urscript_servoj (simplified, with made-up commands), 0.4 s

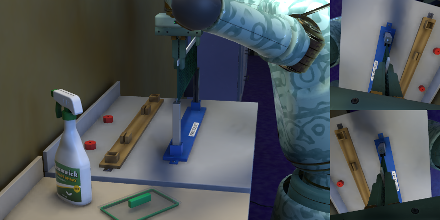R joints 115 31 -64 124 -128 144 130, 419 -114 234, 0 -1 -100, -100 0 0, 3. L joints 141 49 -93 129 155 -114 27, 420 181 233, 0 0 -100, 100 0 0, 3. Torso joints 122. Base. Camera 211 1468 538, 18 -93 -31, -98 -19 0
right: servoj([2.0071, 0.5418, -1.1245, 2.1665, -2.2284, 2.5186, 2.2760])
right: rq_move(249)
left: servoj([2.4630, 0.8608, -1.6249, 2.2472, 2.7088, -1.9834, 0.4720])
left: rq_move(249)
set_torso([0.122])
set_base([0.000, 0.000, 0.0000])

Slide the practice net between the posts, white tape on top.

right: servoj([1.9847, 0.5433, -1.1180, 2.1732, -2.2343, 2.5028, 2.2876])
right: rq_move(255)
left: servoj([2.4463, 0.8580, -1.6276, 2.2539, 2.6856, -1.9725, 0.4724])
left: rq_move(255)
set_base([0.000, 0.000, -0.0001])
